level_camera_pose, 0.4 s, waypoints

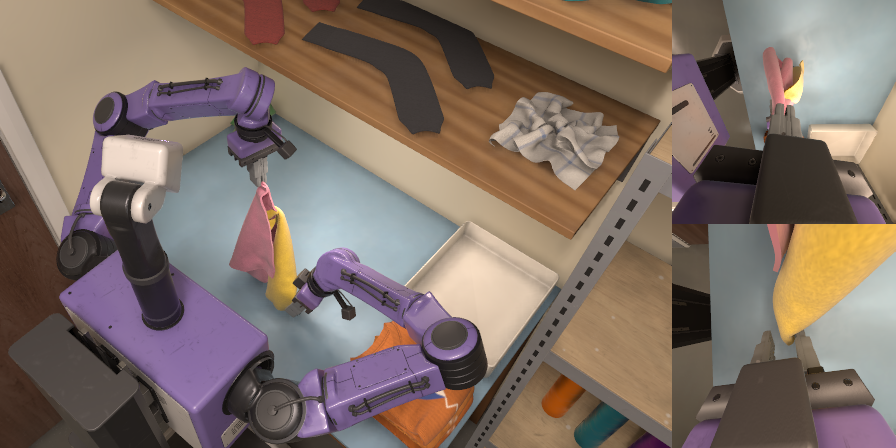R -45 1137 714, -43 89 13, 45 8 89, 32. L -125 837 827, 0 100 0, 79 0 62, 3. Base. Camera 1189, 3 76 65, 100 -4 0
R489784429457589513545508589032 L469709457500600500579500562003 B500500500

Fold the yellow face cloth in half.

R491783427455588514544508590041 L469709457500600500578499562000
